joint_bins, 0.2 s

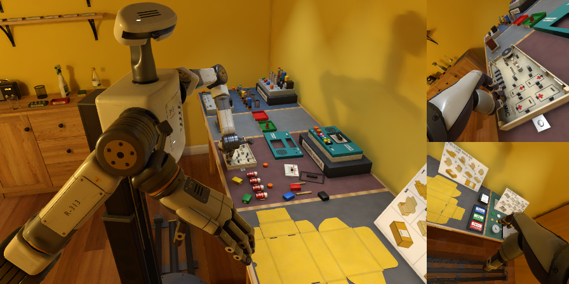R joints -50 70 95 119 93 -98 10, 327 -502 491, 0 0 -100, 100 0 0, 96, tips 15 -12 123, 21 106 124, 4 106 125, -13 107 122, -28 104 102. L joints 61 72 -125 115 -142 92 -2, 234 496 38, -4 20 -98, 29 -93 -20, 5, tips 15 -36 124, 23 -55 125, 5 -57 125, -10 -42 56, -22 -42 51. Torso joints 820. Base. Camera 408 -871 891, -16 86 -48, 99 15 -5

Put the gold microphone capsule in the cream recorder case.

128 129 127 128 128 129 128 255 128 128 128 128 128 128 128 128 128 128 128 128 128 128 128 130 140 129 130 125 109 119 0 128 128 128 128 128 128 128 128 128 128 128 128 128 128 128 128 128 128 128
